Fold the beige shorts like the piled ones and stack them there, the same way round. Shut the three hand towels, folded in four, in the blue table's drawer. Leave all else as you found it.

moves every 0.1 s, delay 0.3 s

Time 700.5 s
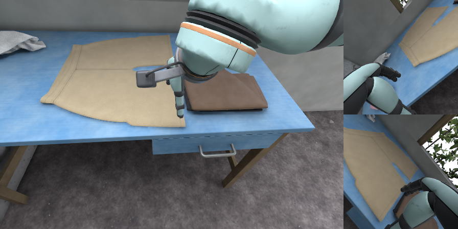C549 R503559315500600500482500598080t513490603i518589604m503590605e578506296 L398550289500600500518500402081t513510603i518411604m503410605e382498194 E489534

B521535515
B517529512
B513522510
B510515507
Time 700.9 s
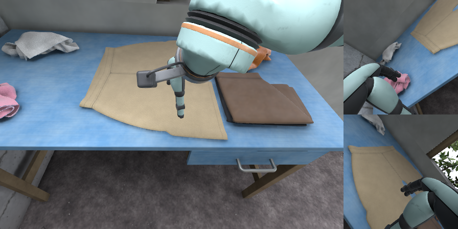C549 R504559315500600500482500598080t513490603i518589604m503590605e581506295 L399550289500600500517500402081t513510603i518411604m503410605e384498193 E489534

B506509504
hold
hold
hold
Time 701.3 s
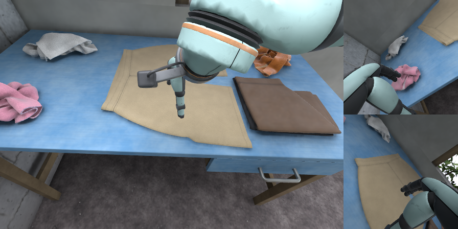C549 R504559315500600500482500598080t513490603i518589604m503590605e583506294 L399550289501600500517500402081t513510603i518411604m503410605e386498194 E489534

hold
hold
hold
L500497501501501501500
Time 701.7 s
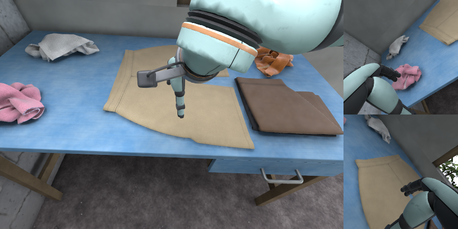C549 R503559315500600500482500598080t513490603i518589604m503590605e582506294 L398550289500600500518500402081t513510603i518411604m503410605e384499194 E489534

L499495503503503502500
L497493507506505504500
L494491513509507507500
L492488517511509509500
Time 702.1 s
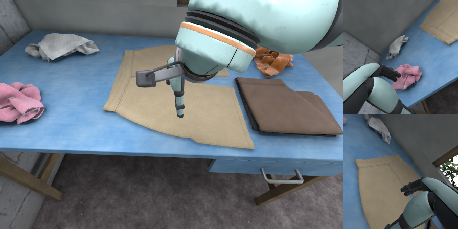C549 R503559315500600500482500598080t513490603i518589604m503590605e582506294 L398549290499600501516501401081t513510603i518411604m503410605e384499194 E489534

L491486520513511511500
L490482523515513513500
L491478525518515516500
L493476527520516519500
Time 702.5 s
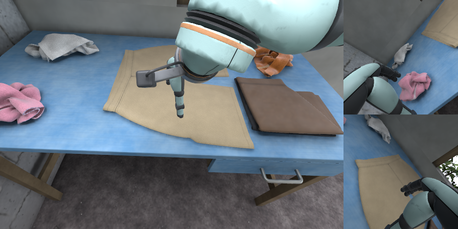C549 R503559315500600500482500598080t513490603i518589604m503590605e582506294 L394545297490598516503517401081t513510603i518411604m503410605e381503196 E489534

L495473529522517522500
L498470529523519526500
L502468528524520529500
L508467527526520532500
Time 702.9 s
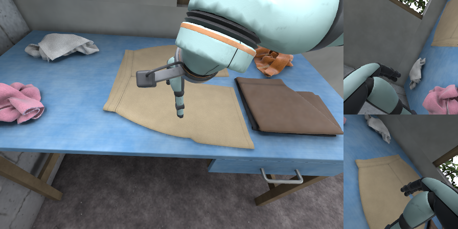C549 R503559315500600500482500598080t513490603i518589604m503590605e582506294 L390536311473585546473540412081t513510603i518411604m503410605e375510199 E489534

L514467525527520535500
L520468522528520538500
L527471519530520541500
L534475515531520545500
